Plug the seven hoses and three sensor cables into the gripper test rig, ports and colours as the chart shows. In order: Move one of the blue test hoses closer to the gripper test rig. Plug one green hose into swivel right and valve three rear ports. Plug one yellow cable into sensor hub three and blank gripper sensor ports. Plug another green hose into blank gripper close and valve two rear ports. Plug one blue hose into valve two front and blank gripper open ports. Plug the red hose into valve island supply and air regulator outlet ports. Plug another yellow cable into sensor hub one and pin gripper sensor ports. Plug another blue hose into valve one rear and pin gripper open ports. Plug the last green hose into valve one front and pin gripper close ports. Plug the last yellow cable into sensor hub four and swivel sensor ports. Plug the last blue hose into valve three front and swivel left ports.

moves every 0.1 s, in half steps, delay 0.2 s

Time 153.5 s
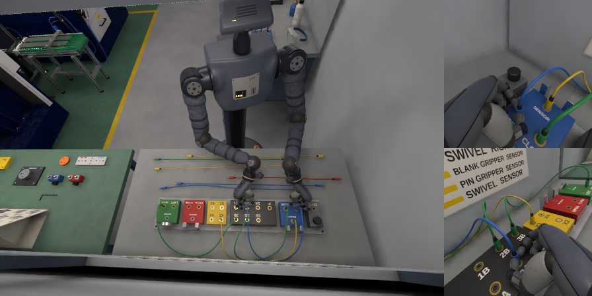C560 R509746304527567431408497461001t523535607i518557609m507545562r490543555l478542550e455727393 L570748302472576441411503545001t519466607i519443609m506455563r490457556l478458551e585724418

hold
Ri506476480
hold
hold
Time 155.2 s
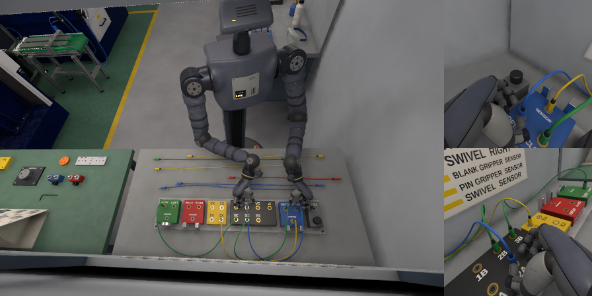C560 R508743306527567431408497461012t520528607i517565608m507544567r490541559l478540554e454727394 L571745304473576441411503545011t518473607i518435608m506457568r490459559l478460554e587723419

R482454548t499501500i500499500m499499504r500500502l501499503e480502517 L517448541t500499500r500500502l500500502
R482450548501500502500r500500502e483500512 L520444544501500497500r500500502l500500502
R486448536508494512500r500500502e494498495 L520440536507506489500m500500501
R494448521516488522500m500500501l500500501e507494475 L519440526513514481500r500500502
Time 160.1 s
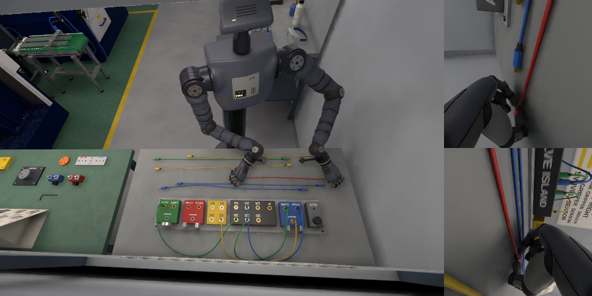C560 R490761348424564503496500400004t517534607i518561608m506544574r490540566l479538559e461730415 L632761343573568497504500600004t518467607i518439608m507457574r490459566l479461559e629699437

Rt500497499i500498499 Lt500500498i500503498
Rt501506496i502491495m500500498r500500499l500501499 Lt501492494i501509494m500500498r500500497l500500498
Rt502515491i503485490m500500497r500500497l501501498 Lt502484490i503514490m500500497
Rt502520488i504481487m500500497l501500497 Li503514491m500500497l501500497
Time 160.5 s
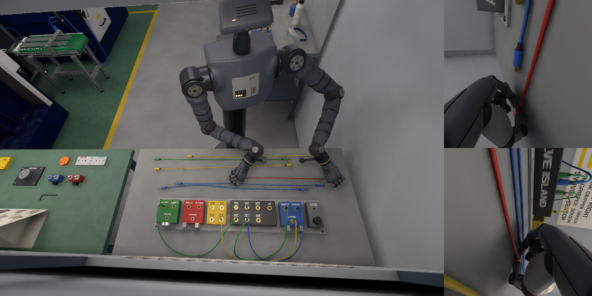C560 R490761348424564503496500400003t517533607i518559609m506544574r490540566l479538559e461730415 L632761343573568497504500600002t517467606i518442608m507457574r490459566l479461559e629699437

Rm500500497r500500497l501501497 Lt501487494i502513494m500500497r500500497
R501504502t502519489m500500497r500500497 L500502500t501492496i502509496m500500497l501499498
Rm500500497r500500497l500500498 Lm500500497r500500497l501499498
R500504500m500500497r500500497l500500498 Lt502490495i496509494m500500497r500500497l500500498
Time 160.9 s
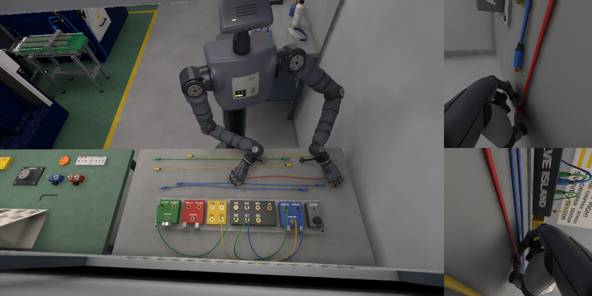C560 R490761348424565503496499400001t518535606i519558608m506544571r490540563l479539556e461730415 L632761343573568497504500600001t518466606i521443607m507456571r490459563l479461556e629699437

Ri504480487m500500497l500500498 Lt502488494i499512493m500500497l500500498
R500504500t503519488m500500497r500501497l500501498 L500504500m500500497r500500497l500500498
Lt502486493i501513492m500500497l500499498
Rm500500497l500501498 Lt502485491i496512492r499499498
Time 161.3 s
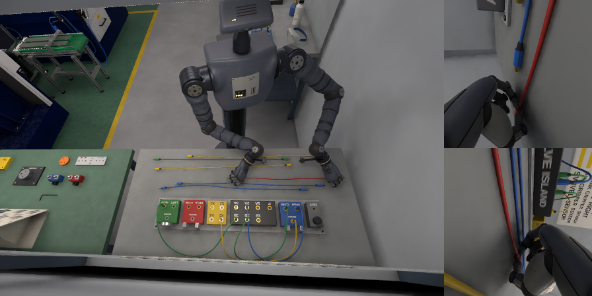C560 R490761348424565502496499400001t517535606i518558608m506544566r490540559l479540553e461730415 L633760342573568497503501600001t518466606i523444608m507456566r490460559l479460554e629699438

Lt503483490i496513491m500499498l500499499
Rm500501498r500501499l500501499 Lt503482489i501518487l500499499
Lt502489494i502511493
L502502499t500499499i500502499m500501501r501500500l500501500
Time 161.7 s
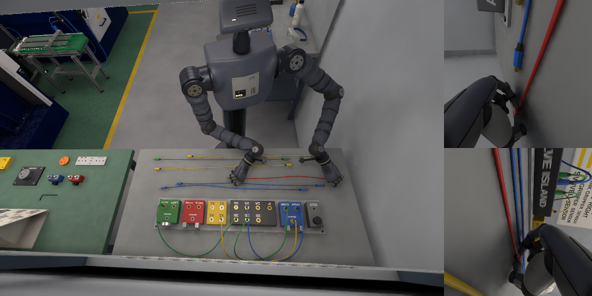C560 R490761348424565503496499400001t518535606i518558609m506544563r490541557l478541551e461730415 L632761343573568497504501600001t517466606i519443608m507456564r490459557l479459552e629699438

Rr499501499 Lt500502500i500499500l500501501
Lt500504501i498497501
Lt500504500i500496500
Lt500505500i499492501m500500502r500501502l501500501
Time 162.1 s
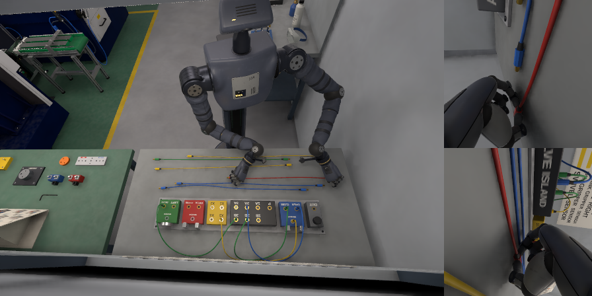C560 R490761348424565503496499400001t518535606i518558609m506545563r490542556l478542551e461730415 L632761343573568497504500600002t517467606i520443608m507456564r491459557l478459552e629699438

Li498491501m500500506r500502503l501501504
Lt501501500i498492501m500500506r499501506l500501503
Lt501499500i497495500m500500506r499500504
L499504498m500500505r500500503l500500502
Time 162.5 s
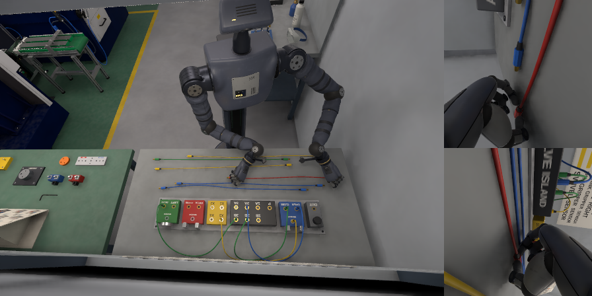C560 R490761348424565503496499400001t518535606i518558609m506545563r490542556l478542551e461730415 L632761343573568497504500600011t517472606i519436608m507457568r491460560l479460554e629699438

Lt500495500i499504500r500500504l501501504
hold
hold
Li501505500
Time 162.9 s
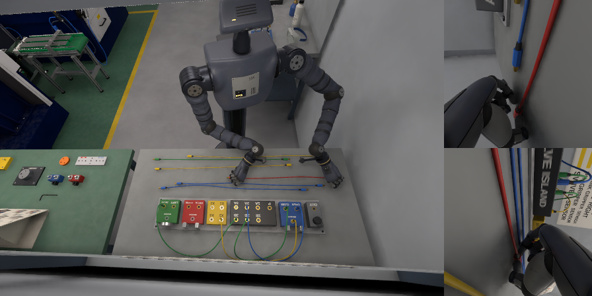C560 R490761348424565503496499400001t518535606i518558609m506545563r490542556l478542551e461730415 L632761343573568497504500600009t517469606i517434608m507457574r490460565l479461558e629699437

Li501505500
Li501505500
Lt500498500i500505500
Lt500497500i500505500
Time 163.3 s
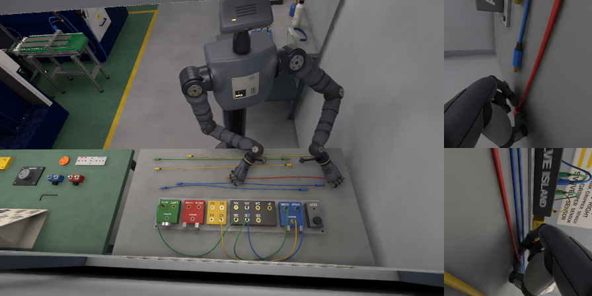C560 R490761348424565503496499400001t518535606i518558609m506545563r490542556l478542551e461730415 L632761343573568497504500600003t517467606i518439608m507457574r490460566l479461559e628699437

Lt500499499i500502499
Lt502492495i502509495m500500498r500499498l500499498
Lt502485490i503515489m500500497r500500497l500500497
Lt503482489i504517488m500500497l501500497
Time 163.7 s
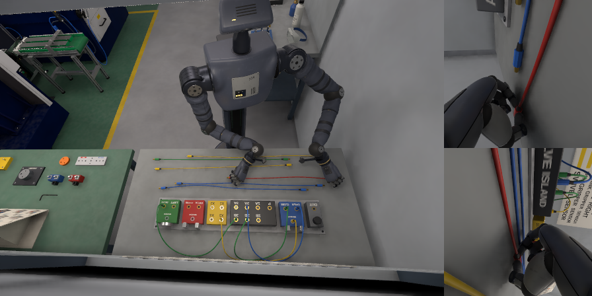C560 R490761348424565503496499400001t518535606i518558609m506545563r490542556l478542551e461730415 L632761343573568497504500600002t517466607i518441608m507457574r490460566l479461559e628699437

Lt502482490i503519488m500500497r500500497l501499497
L498506501i503519488m500500497r500500497l501499498
Lm500500497r500500497l500500498
Lt502482489m500500497r500500497l500500498
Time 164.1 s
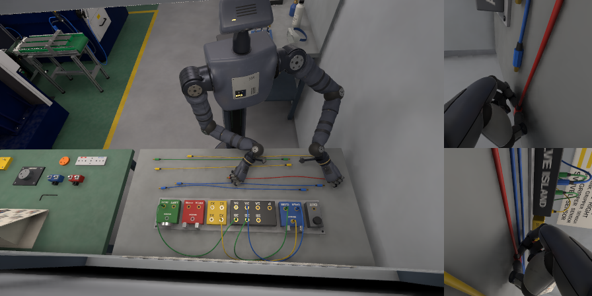C560 R490761348424565503496499400001t518535606i518558609m506545563r490542556l478542551e461730415 L632761343573568497504500600001t518465606i519442608m507457570r490460563l479460556e629699437

hold
Lm500500497r500499497l500499498
hold
R499494498 L501496502
R502474499 L498474501m500499498r500499498l500499499e513484500
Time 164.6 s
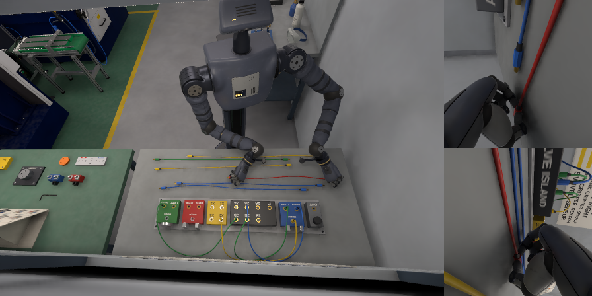C560 R490761348424565503496499400001t518535606i518558609m506545563r490542556l478542551e461730415 L632761343573568497504500600001t518465606i518442608m507457566r490460559l479460553e628699437

R505452494499502496500e499500484 L496452495499500503500t502483490i504518488l500499499e518476496
R510442486494504487500e502498474 L489440487495496512500t501487493i503514491m500499498
R515440476491508480500e507496468 L484438478493492523500t501492496i502510494m500499498r499499499l500499499
R517442469490510474500e512496465 L483442472492490528500i502509494
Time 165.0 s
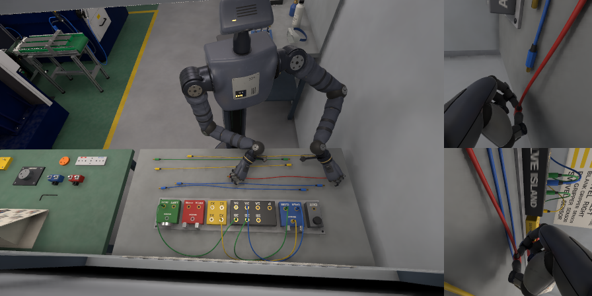C560 R491754347425567503495499400001t519535607i518558609m506545563r490542556l478542551e461730414 L631754342572570497503501600001t518465606i518442608m507456564r490459557l478459551e631696437

R519446467488512470500e507496456 L481446468491488530500r499499499
R521450466488512468500e506494454 L481448468489488533500r500499499
R521450466488512468500e510492459 L481448468489488533500
R519450467488512468500e511490463 L481448468489488533500
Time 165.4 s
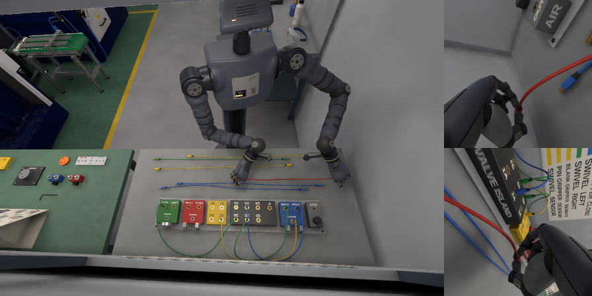C560 R496742341441581502486492401001t519535607i518557609m506545563r490542556l478542551e463730406 L627742336555584497494508600002t518465606i519442608m507455562r490458556l478458551e633693435

R517450467488512468500e512490467 L481450468489488533500
R519450467486512469500e516492470 L482450470489488533500
R519450469486512469500e518490471 L482452470489488533500
R519450469488510468500e516488470 L481450468489488533500
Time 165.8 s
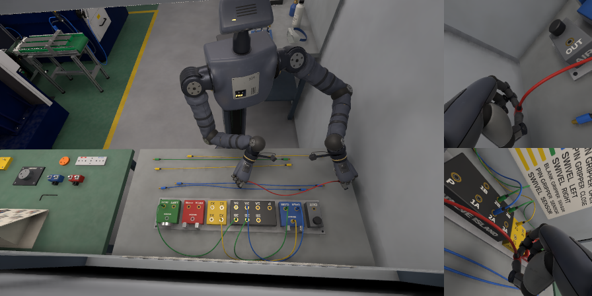C560 R501731333463593498475488404001t519535607i518557609m506545563r490542556l478542551e465727397 L622731329533594494482513598002t518465606i519442608m507455562r490457555l478458550e633691431

R519454467488510468500e512488467 L481452468489488533500
R521458468486512469500e507488464 L480456471489490531500
R525462467486512469500e501486462 L478464469489490531500
R527468466488512468500e496484461 L476468470489488533500
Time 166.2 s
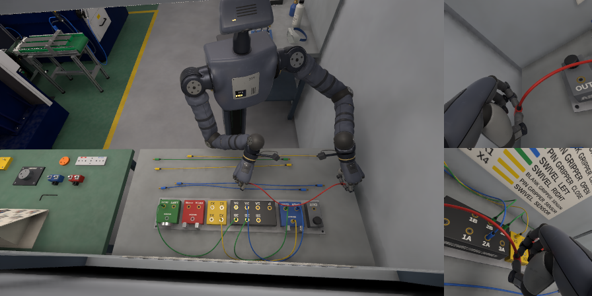C560 R506721325486599490463486408001t519535607i518557609m506545563r490542556l478542551e469725390 L617721321509599488470515594002t518465606i519442608m507455562r490457555l478458550e632691426

R530476467488510468500e495486466 L474474471489488533500
R532480469488510468500e496488474 L471480469489488533500
R534482468488512468500e500490479 L469484470489488533500
R533484466486512469500e501490483 L469484470489488531500
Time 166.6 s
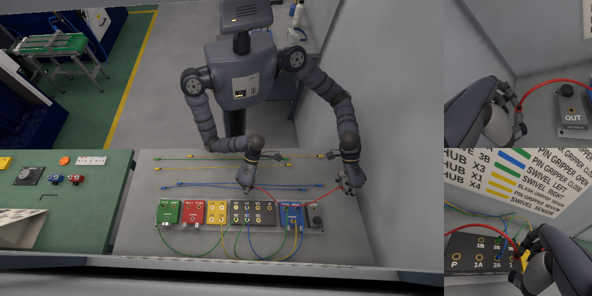C560 R514714318508598481452487413001t519535607i518557609m506545563r490542556l478542551e469722382 L610714314486597479458513590002t518465606i519442608m507455562r490457555l478458550e630693422

R533484466486512469500e503494489 L469486470489488531500
R534484468488512468500e508494493 L469486470489490533500
R534488468488512468500e504494492 L469488470489488533500
R534494468486514471500e499494490 L470494472489486531500
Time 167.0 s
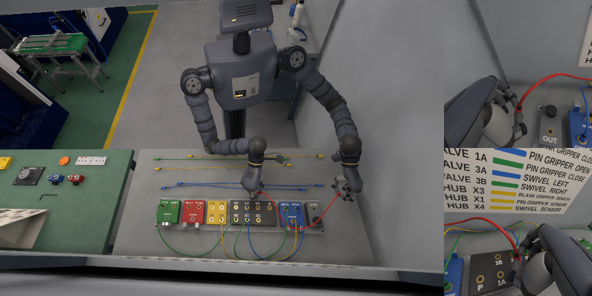C560 R521711311526592471443491419001t519535607i518557609m506545563r490542556l478542551e469720378 L603711308468590471449509585002t518465606i519442608m507455562r490457555l478458550e625697418

R531510471486516475500e493496490 L473510475490482526500
R524534478487522479500e497504503 L479534479490476520500
R515556489489526485500e497508511 L484556488490474514500
R509574503494526494500e493508511 L492574501492474507500i501511493m500500501r500499500
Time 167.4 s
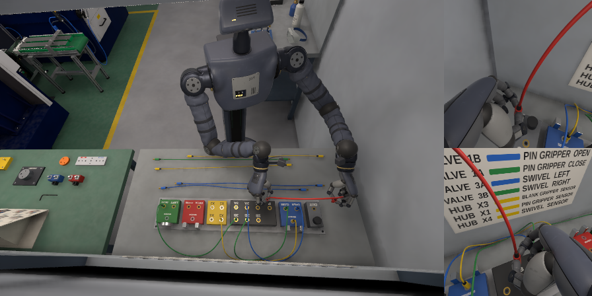C560 R529710303542581459433497426001t519535607i518557609m506545563r490542556l478542551e469718376 L596710301452578460438503579002t518465606i519442608m507455562r490457555l478458550e618703415

R502582512496524499500e498510520 L498582513496476501500
R500584521497520499500e502516533 L498584521497480499500t501489495i503512492
R503566522497512499500 L500566521497486499500t500492496i502509494
R500532513 L500532513
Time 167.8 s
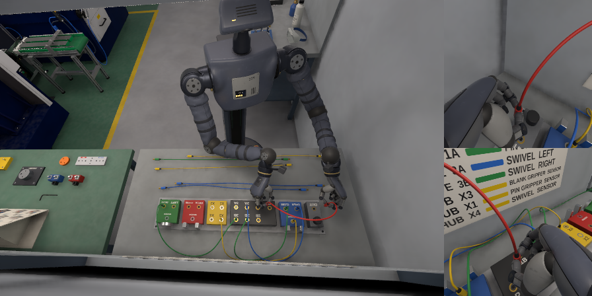C560 R531727303536575445418497442001t519535607i518557609m506545563r490542556l478542551e469720379 L595727301457572446423502564002t518465606i518442608m507455563r490457555l478458550e609713420

hold
L499500498
hold
L500500500
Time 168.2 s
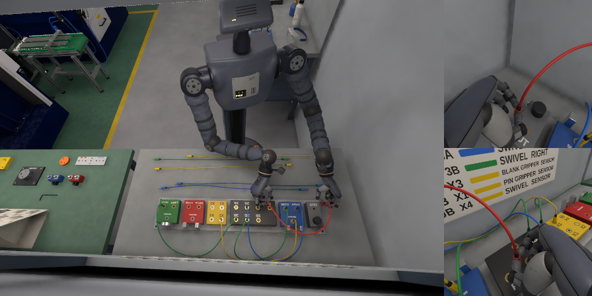C560 R532734305535575443416497445001t519535607i518557609m506545563r490542556l478542551e469722383 L595734303460572443420503560002t517466606i518442608m507455563r490457555l478458550e604717424

Rt501520487r500501500
hold
hold
hold
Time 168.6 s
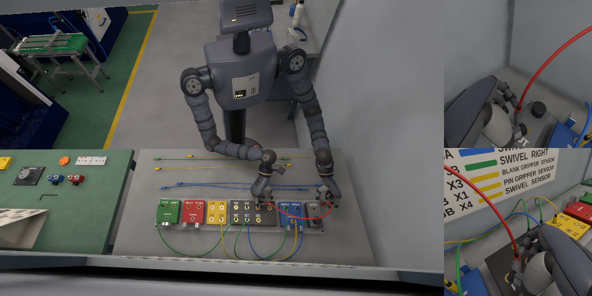C560 R531734305535575443416497445001t519535607i518557609m506545563r490542556l478542551e469722383 L595734303460572443420503560002t517466606i518442608m507455563r490457555l478458550e604717424

hold
hold
hold
hold
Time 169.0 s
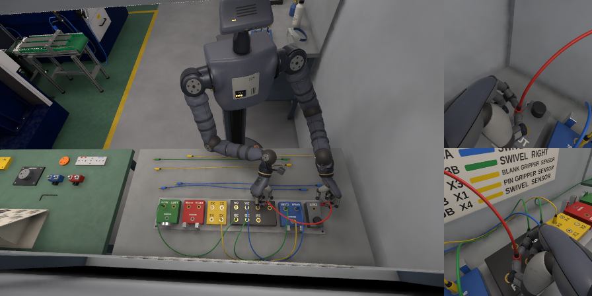C560 R531734305535575443416497445001t519535607i518557609m506545563r490543556l478542551e469722383 L595734303460572443420503560002t517466606i518442608m507455563r490457555l478458550e604717424

hold
R521516493501502502500e510488478 L481516493
R538532486e515478462 L465532488
R528534489e509482470 L469534489
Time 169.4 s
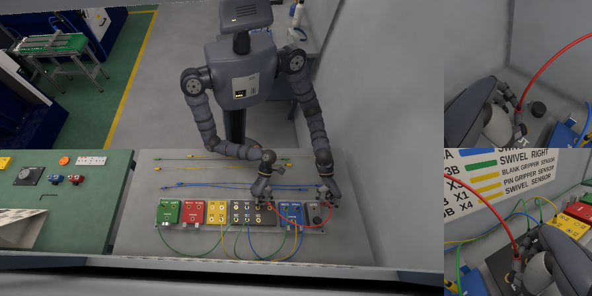C560 R532734305534575443416497445001t519535607i518557609m506545563r490543556l478542551e469722383 L594734302460572443420503560002t517466606i518442608m507455563r490457555l478458550e604717424

R511526494502500499500e501490485 L486526496500498500500
R502516499e498496494 L494516502
R501510502 L499510503
R501508502 L500508500
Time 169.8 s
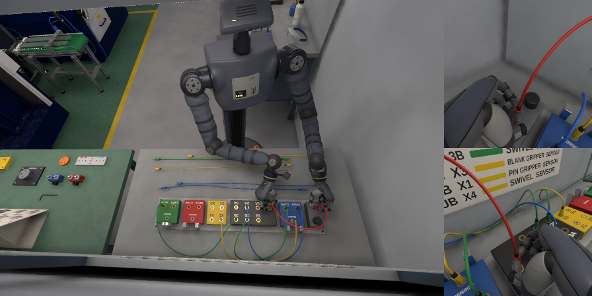C560 R537741302533575443416497446001t519535607i518557609m506545563r490543556l478542551e471719377 L589741301460572443420503560002t517466606i518442608m507455563r490457555l478458550e599720423

R500508500 L500508500
R500508500 L500510500
R500510500 L502512499
L502512499t500490495i502511493
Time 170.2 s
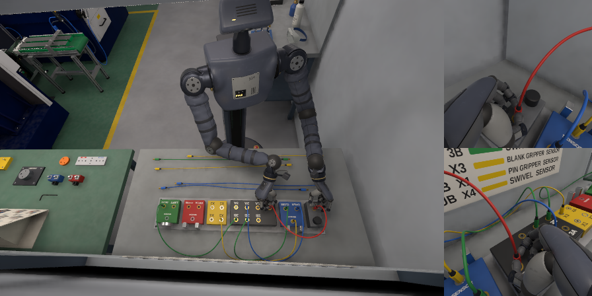C560 R537742303533575443416497446001t519535607i518557609m506545563r490543556l478542551e471719377 L589742301460572443420503560002t518466606i518442608m507455563r490457555l478458550e598720423

Lt501488494i503513492
Lt501486493i503514491
Lt501484492i504516490
L500508500t501482490i504517488
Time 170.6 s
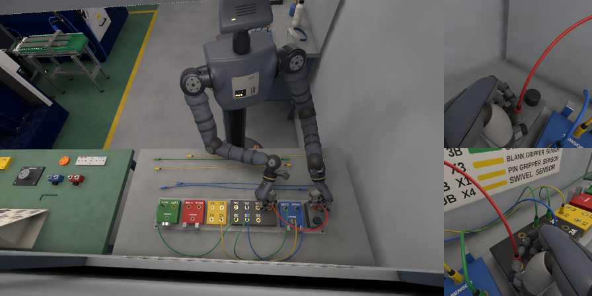C560 R537743303534575443416497446001t519535607i518558609m506545563r490543556l478542551e471719377 L589743301460571442420504560002t518466606i518443607m507455563r490457555l478458550e598720423

R502508499t501523484i505478483 L500510500t502478487i505520485
R501516497t502525482i506476481 L499518498t502476485i505522483
R501526496i506475481 L499526498t502475484i505523482
R499524496 L501526496
